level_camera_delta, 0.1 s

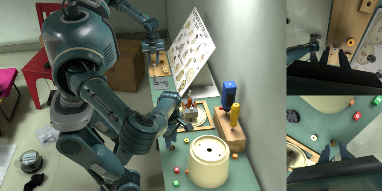R 44 890 802, 0 100 0, -54 0 -84, 30. L -8 892 1373, 0 100 1, 100 0 6, 29. Base. Camera 1734, -4 63 77, 100 7 0

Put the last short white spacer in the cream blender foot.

R500500500 L502513501 B500500500
